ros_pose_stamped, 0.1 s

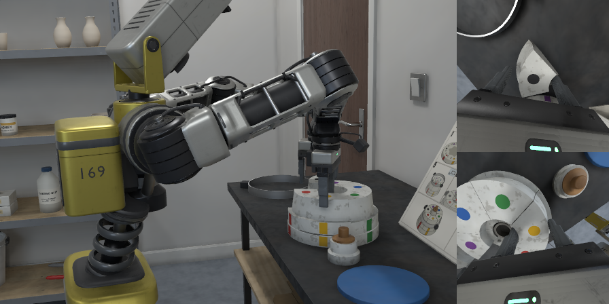R 468 12 108, 0 0 -100, -66 -75 0, 61. L 588 269 75, -2 4 -100, 76 -65 -4, 83. Base. Camera -132 -1025 464, 32 93 -20, 94 -33 -4
right_pose: {position: {x: 0.4677, y: 0.0116, z: 0.1083}, orientation: {x: 0.936, y: -0.353, z: -0.001, w: 0.000}}
right_gripper: {position: 0.0608}
left_pose: {position: {x: 0.5877, y: 0.2694, z: 0.0751}, orientation: {x: -0.909, y: -0.415, z: 0.000, w: 0.021}}
left_gripper: {position: 0.0833}
base: {forward: 0.0000, left: 0.0000, turn_left: 0.000}

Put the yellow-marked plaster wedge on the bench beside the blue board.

right_pose: {position: {x: 0.4639, y: 0.0064, z: 0.1233}, orientation: {x: 0.936, y: -0.353, z: -0.001, w: 0.000}}
right_gripper: {position: 0.0484}
left_pose: {position: {x: 0.5872, y: 0.2694, z: 0.0756}, orientation: {x: -0.909, y: -0.415, z: 0.000, w: 0.021}}
base: {forward: -0.0003, left: 0.0000, turn_left: 0.000}
